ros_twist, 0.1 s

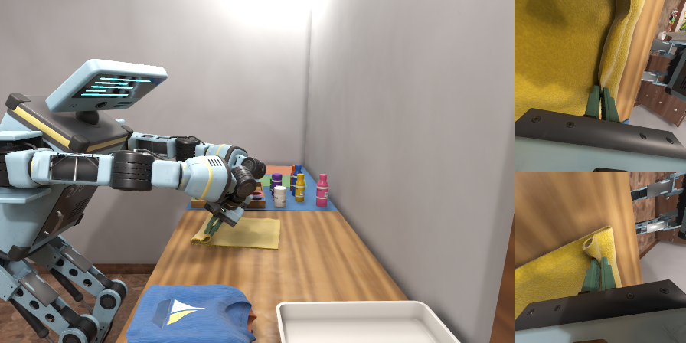R 561 -80 29, -51 17 -84, -85 7 53, 6. L 575 67 26, -53 -8 -84, -85 6 53, 6. Base. Camera 775 -1093 455, -6 97 -22, 100 7 2

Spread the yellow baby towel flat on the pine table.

right_twist: {linear: {x: -0.007, y: -0.007, z: 0.003}, angular: {x: 0.06, y: 0.05, z: 0.00}}
right_gripper: {position: 0.007}
left_twist: {linear: {x: -0.010, y: -0.001, z: 0.006}, angular: {x: 0.00, y: 0.00, z: 0.00}}
left_gripper: {position: 0.007}
cmd_vel: {linear: {x: 0.000, y: 0.000}, angular: {z: 0.00}}
